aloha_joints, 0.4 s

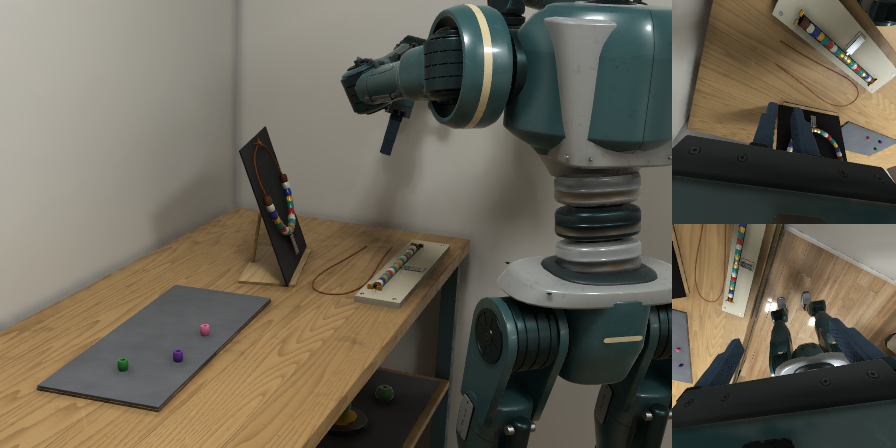R joints 97 4 -73 110 103 -104 108, 284 49 361, 0 0 -100, 0 -100 0, 110. L joints 75 11 -65 54 55 -112 110, 578 159 216, -8 28 -96, -96 24 15, 20. Torso joints 495. Base. Camera -1216 732 601, 93 -24 -28, -24 -97 4
[1.311, 0.193, -1.133, 0.945, 0.952, -1.956, 1.924, 0.18, 1.695, 0.074, -1.278, 1.921, 1.796, -1.807, 1.893, 1.00, 0.495, 0.000, 0.000, 0.000]

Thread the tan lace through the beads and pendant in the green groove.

[1.156, 0.273, -1.044, 1.064, 0.952, -1.900, 2.407, 0.18, 1.695, 0.074, -1.279, 1.921, 1.796, -1.807, 1.893, 1.00, 0.495, 0.000, 0.000, 0.000]
